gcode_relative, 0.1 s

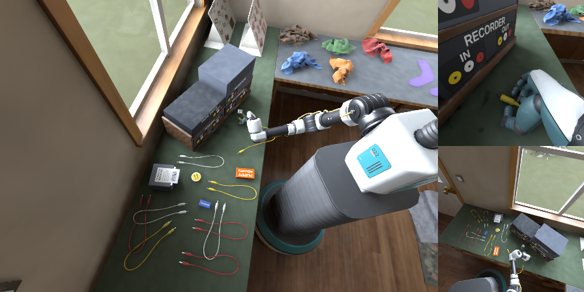R 330 -554 -1, 37 -33 -87, -66 -75 0, 12, tips 18 28 106, 17 66 108, 7 43 74, -10 40 66, -21 39 59. Base. Camera 658 162 1054, -12 -46 -88, -98 20 3

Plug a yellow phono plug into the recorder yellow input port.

G91 G1 X-0.5 Y0.1 Z-1.3 A0.0 B0.0 C0.0 S11.5
